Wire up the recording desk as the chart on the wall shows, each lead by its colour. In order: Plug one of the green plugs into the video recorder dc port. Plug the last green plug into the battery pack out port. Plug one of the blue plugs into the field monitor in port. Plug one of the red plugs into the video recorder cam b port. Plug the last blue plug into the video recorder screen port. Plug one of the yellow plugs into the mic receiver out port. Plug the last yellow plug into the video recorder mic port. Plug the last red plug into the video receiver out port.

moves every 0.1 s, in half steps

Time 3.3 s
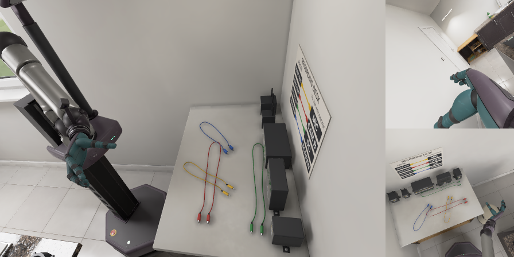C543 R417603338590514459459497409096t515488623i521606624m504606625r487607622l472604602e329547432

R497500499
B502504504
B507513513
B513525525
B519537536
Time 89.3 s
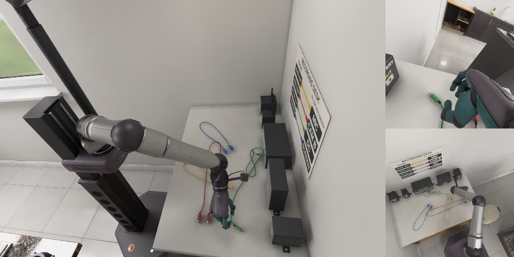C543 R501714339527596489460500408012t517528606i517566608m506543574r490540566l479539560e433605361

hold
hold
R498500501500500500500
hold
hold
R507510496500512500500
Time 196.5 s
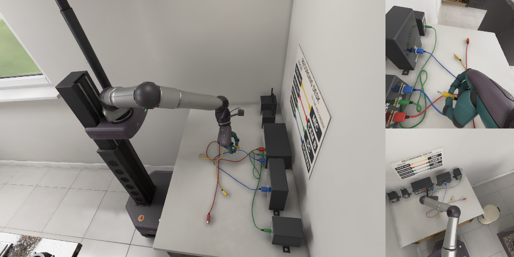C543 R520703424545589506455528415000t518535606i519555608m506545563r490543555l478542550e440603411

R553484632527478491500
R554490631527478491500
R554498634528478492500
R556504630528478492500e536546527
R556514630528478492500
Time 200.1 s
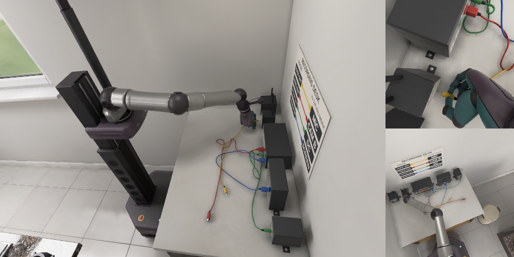C543 R555721483546570555485567427001t518535606i519556608m506546562r490543555l478542550e459636437

R508498498
R508498498
R506498499
R506496499
R506496499
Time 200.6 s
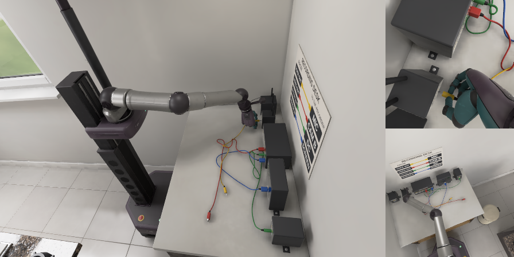C543 R556720483546570555485567427001t518535606i519556608m506546562r490543555l478542550e460637439

R509496499t501509495i501491495m500499501l501499501
R511496498t502511494i502489494
R512496497t502513493i502488492
R497498499t502515491i501484489
Ri498483487
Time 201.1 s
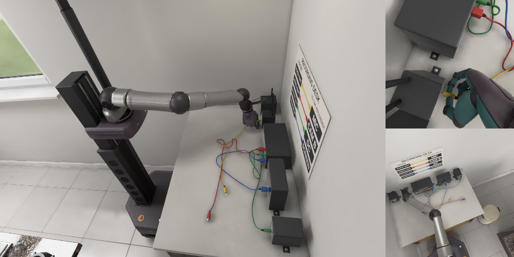C543 R558720483546570555484567427000t517536605i521556609m506545563r490543555l478542551e460638440

Rt504515492
R493498500i503484489
hold
hold
Rt504518489i504483488
R497498499t504523485i505479483
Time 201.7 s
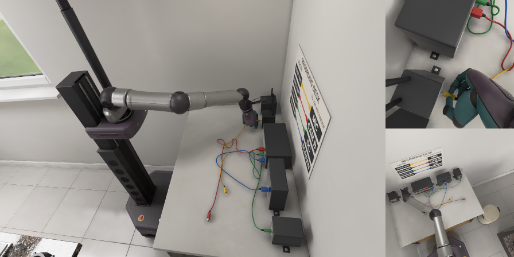C543 R558720483546570555485567427000t517535606i519556608m506545563r490543555l478542551e460637440

R499498498
R502498499i506478483
R504496500t504519489i504481487m500501499l500501499
R506494499t504515492i503485491m500501498r500501499
R509494499t504512494i503487492
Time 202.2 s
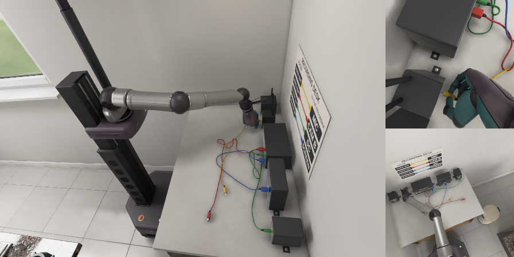C543 R558720483545570555484567427000t517536606i519556609m506546561r490544555l478542550e460638441

R511494498t504515492i503484490m500499500
R512494497t504518490i504482488m500500501r500499500
R514494496t505520488i505480486m500500501l501499501
R516494495t505522486i505478483r500499501
R517494497t506524484i506476481
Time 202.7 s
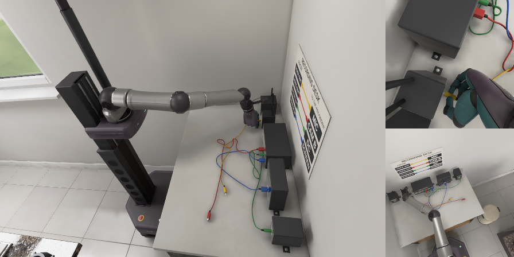C543 R559720483545571555484567427000t517536606i518556609m506545562r490543556l478542551e461639442

R517494497
hold
R511494498t504523484
hold
hold
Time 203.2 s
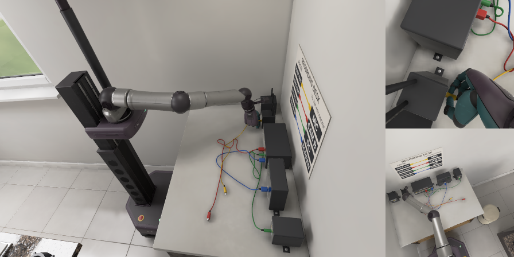C543 R560720482545570555484567427000t516536606i518556609m506545562r490543556l478542551e461639444

hold
R502494499
R496494498t504518489i505481487
Rt501506497i501492496
Rt500499500i500501500
Rt500497500i500503500
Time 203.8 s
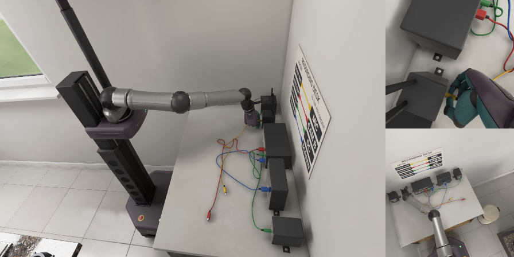C543 R560720482546570555484567427000t516536606i518557609m506545562r490543556l478542551e461639442

Rt500495500i500505499
Rt500490500i499510498m500499505r500498504l500499504
Rt501494501m500499506r500499504l500499503
Ri499504500m500500506r500498507l501498505
Rt501501500m500500506l500500503
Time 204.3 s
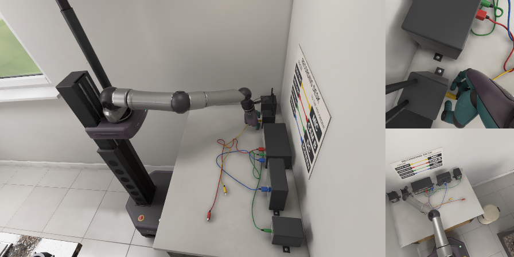C543 R560720482546570555485567427014t517527607i517567608m506544568r490541561l478540554e461638443

Rm500499505r500499505l500500503
Ri500499500m500499504r500500502l500500502
Rr500500502
Rl501500501
Rm500500501l501500501
hold
Rl500499501
hold
R496496498
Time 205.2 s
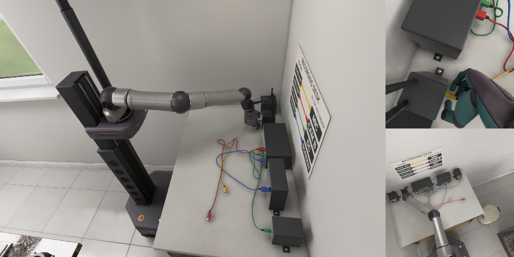C543 R560720482546570555485567427012t517528606i517566608m506543574r490540566l479539559e461638442

R495494496
R492488491
R484476482
R472462473
R446440472498504501500
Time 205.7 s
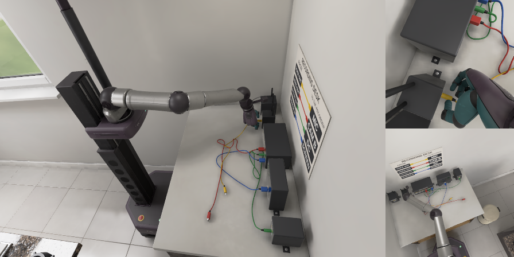C543 R558716480546570555484567427012t517528606i517566608m506543574r490540566l478539559e460635438

R420422476497508502500
R400414467490516504500
R393418451487524506500
R393430432481532507500
R398442417479538508500
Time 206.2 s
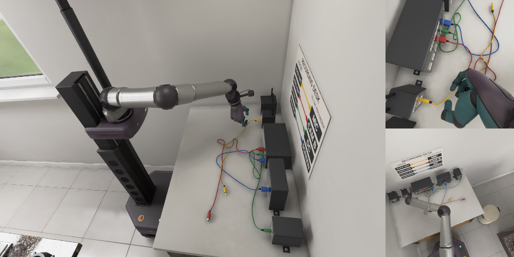C543 R539701470551575542473561425012t517528606i517566608m506543574r490540566l478539559e452616424

R406454408477542509500
R413462401477544512500
R421470398477546512500
R427478397478546514500
R433486398478546514500
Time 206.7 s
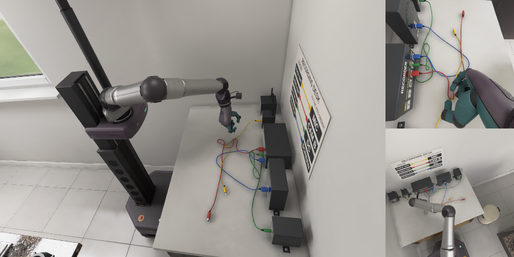C543 R524695449554583514447546429012t517528606i517566608m506543574r490540566l478539559e445603418

R436490396479546515500
R441496396480546517500
R445500395480546517500
R449506393481544519500
R450510395482544520500
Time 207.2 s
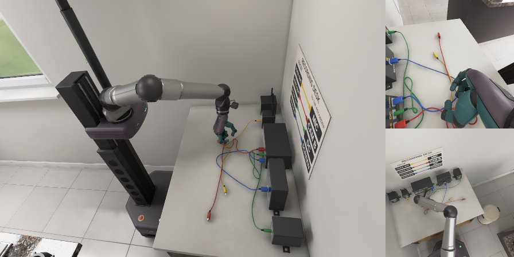C543 R513695427544589486422530445012t517528606i517566608m506543574r490540566l478539559e442600416

R451516394484544519500e502528485
R454520394485546521500
R455528392485544521500
R458536392487544522500
R459550391487544522500
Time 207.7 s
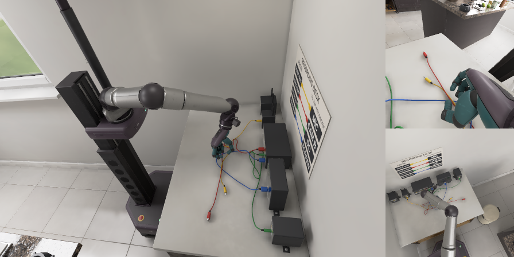C543 R504700405524591467406513469012t517528606i517566608m506543574r490540566l478539559e443607413

R461562395489544521500
R467574408491538520500
R473578425493530516500
R481574450495520510500
R488560472
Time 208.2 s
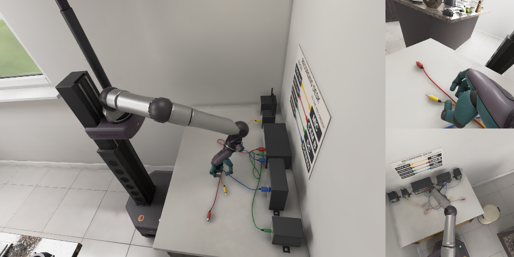C543 R498715389504591459400501491012t517528606i517566608m506543574r490540566l478539559e447623413

R494540490
hold
hold
hold
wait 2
R497498499
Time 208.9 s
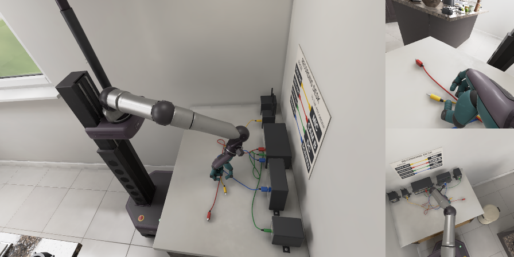C543 R497719388504591458400500492012t517528606i517566608m506543574r490540566l478539559e448628413

R498504492
R499512479500502500500
R502522468
R503528463
R501534464498502501500
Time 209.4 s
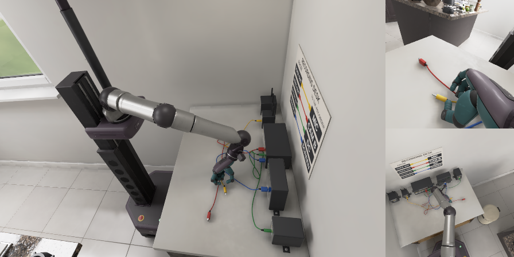C543 R498722383503591458400500493012t517528606i517566608m506543574r490540566l478539559e448631414

R499538472
R498536482
R499530491500500500500
R498520497
R497512499
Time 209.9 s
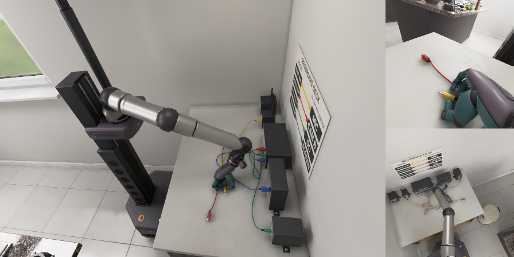C543 R498729380502591458400500494012t517528606i517566608m506543574r490540566l478539559e449639416

R497506499
hold
hold
R498500501
Rt501505500i501495500
R498500501
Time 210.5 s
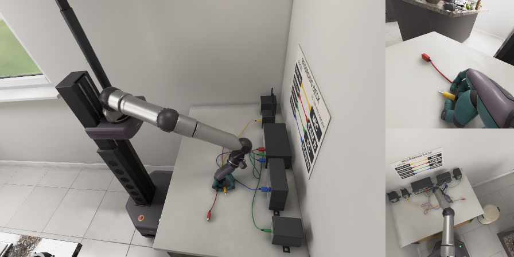C543 R498729380502591458400500493010t517529606i517565608m506543574r490540566l478539559e449640416

Rt500504500i500495500
Ri501495500
Rt500501500i501495500
Rt500502500i501494499
Rt500503500i500494500
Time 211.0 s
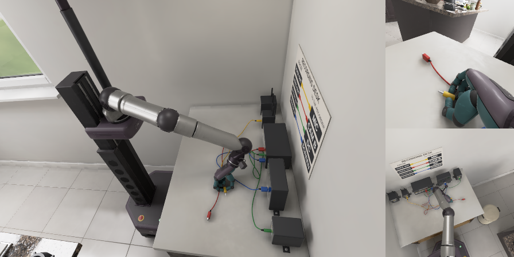C543 R498729380502591458400500493002t518533606i519558608m506543574r490540566l478539559e449640416

Rt500502499i500497498
Rt501509495i502490494m500500498r500500498l501501498
Rt502516490i503484489m500500497r500500497
R498500501t502518490i503483489m500500497r500500497l501500497
R497500499i503483489m500500497r500500497l500500498
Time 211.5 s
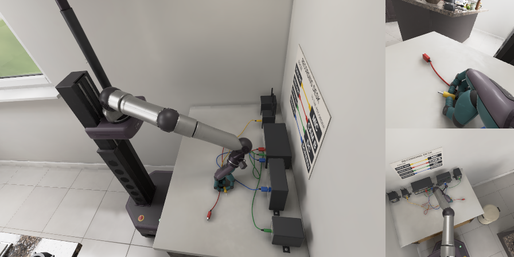C543 R498729380502591458400500493000t518535606i520556608m507543571r490540564l479540557e450640416

Rm500500497r500500497l500500498
Rt502518489i503482488m500500497r500500497l500500498
R498502501m500500497r500500497l501501498
hold
Rm500500497r500501497l500501498
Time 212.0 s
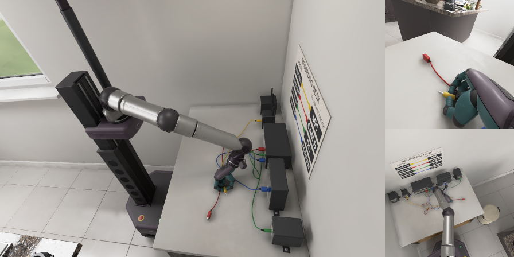C543 R498729380502591458400500493000t517535606i519556608m507544567r490540559l479540554e450640416

hold
Rm500500497l500501498
hold
Rm500501498r500501499l500501499
R498494501
R498482501
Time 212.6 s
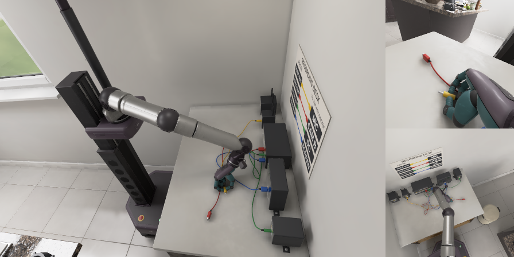C543 R498729380502591458400500494000t517536606i519556608m507544563r490541557l478542551e450640416

R501460509502496499500m500501500r499501499
R506436517501490497500t502514492i503485491
R515416536502482496500t502510495i502489494m500501499l500500499
R526406557501470495500t501509496i502491495r500501499
R535408577503462493500t501511494i502489493
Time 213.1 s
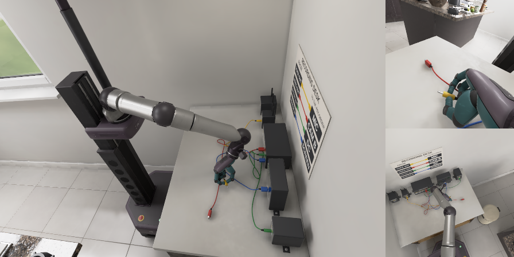C543 R501718384508591459401502485001t518535607i521556609m507546562r490542556l478542550e448627414

R541418590506456494500t501513493i500487492m500499501r500501500
R544432595507452493500t502515492i502486491
R547446596507450493500t503516490i503484489l500500501
R547456596507450493500t503517490
R548464597507450493500t503518489i504483488
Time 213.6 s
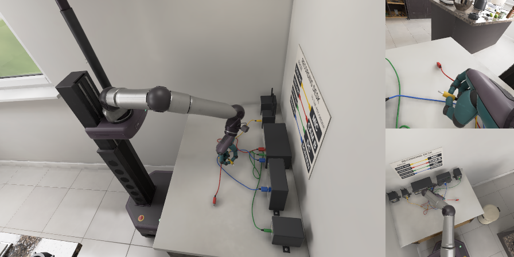C543 R510704403524592468411507454000t517535606i519555608m507545563r490543556l478542551e448612417

R548472595509452495500
R550478594509452495500
R551486595509450495500
R552490593509450495500
R553496594510450496500
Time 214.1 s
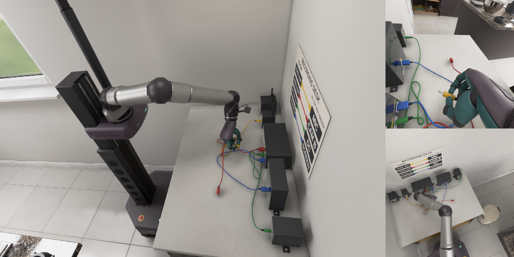C543 R521701423536592484432513428000t517535606i519555608m507545563r490543556l478542551e449607423

R555502593510450496500
R556512592510450496500
R558520591510450496500
R561532592511450498500
R564546590511450498500
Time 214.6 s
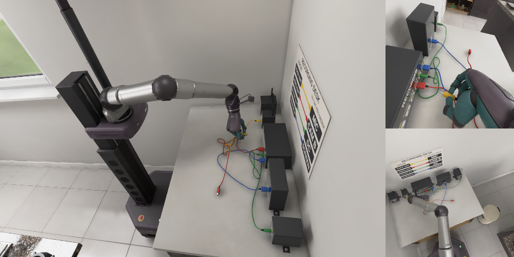C543 R533703442539592503460520410000t517535606i519555608m507545563r490543556l478542551e453610429

R562562579509456499500
R557576563507464500500
R545576543504474500500
R531568523
R518548510
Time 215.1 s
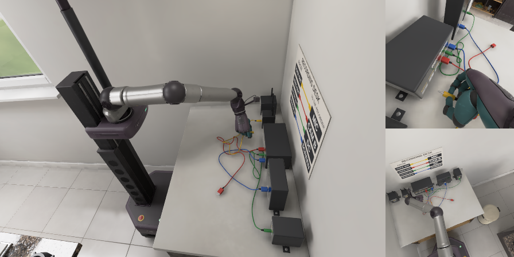C543 R544717455536592516482524404000t517535606i519555608m507545563r490543556l478542551e459622437

R508528502
R502512499502498499500
hold
hold
hold
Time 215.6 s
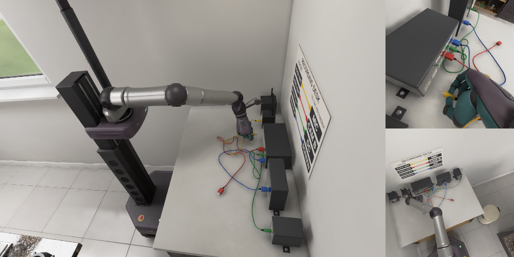C543 R545721455536591517484524404000t517535606i519555608m507545563r490543556l478542551e459625438

hold
hold
R502498499
R508498498
R512498497
R512498497
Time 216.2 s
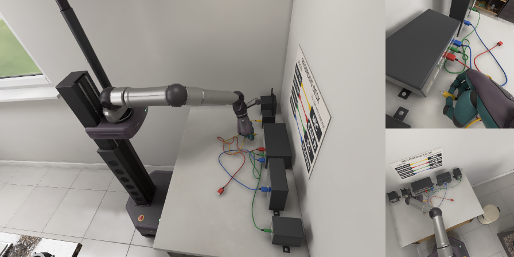C543 R546721455537591517484525404000t517535606i519555608m507545563r490543556l478542551e460626438

R511498495
R513496494
R513496494
R514496496
R512498497
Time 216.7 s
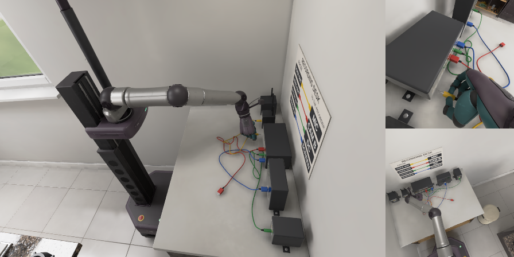C543 R549721455536591517484525404000t517535606i519555608m507545563r490543556l478542551e460628440

R510498496
R508498498
R507498496
R508498498
R508498498
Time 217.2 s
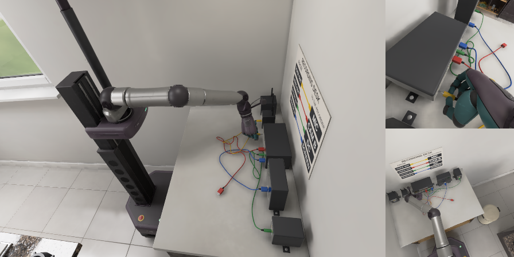C543 R551721454536591517484525404000t517536606i519555608m507545563r490543556l478542551e461629441

R508498498
R509496499t502518489i504482487
R509496499
R510496501
R512496500
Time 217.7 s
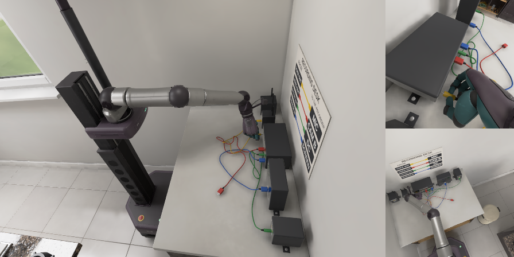C543 R553721454536592517484525404000t517536606i519556608m507545563r490543556l478542551e461631443

R497498499500500500500
R492498502
hold
R494498501
hold
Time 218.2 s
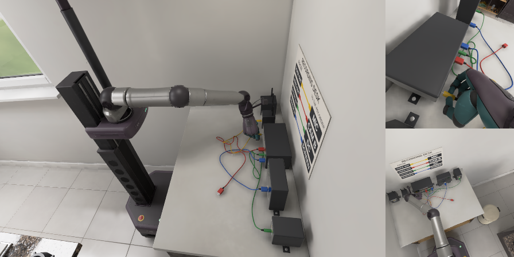C543 R553721454536592517484525404000t517536606i519556608m507545563r490543556l478542551e461631443

hold
hold
R497496502t502521486i505479484
R499494503t502523484i505477482
R502494503
R505494504i506477481
